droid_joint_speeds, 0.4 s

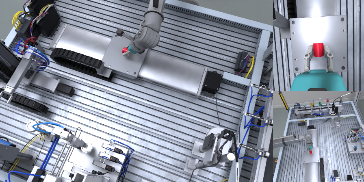R joints 82 125 125 -33 -94 96, 39 -723 906, -55 0 -84, 0 100 0, 26. Torso joints 569. Camera 312 -1224 1877, -15 32 -94, 94 35 -3

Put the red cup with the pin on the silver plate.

[0.00, 0.000, 0.000, 0.00, 0.00, 0.00, 1.00, -0.017]
